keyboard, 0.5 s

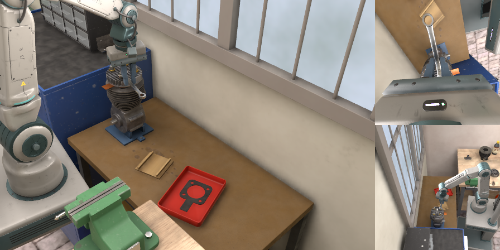R -173 666 1083, 2 100 2, -90 3 -43, 14. Base. Camera 943, 1 61 79, 100 -2 0

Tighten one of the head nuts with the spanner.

> a21 s3 e15 x14
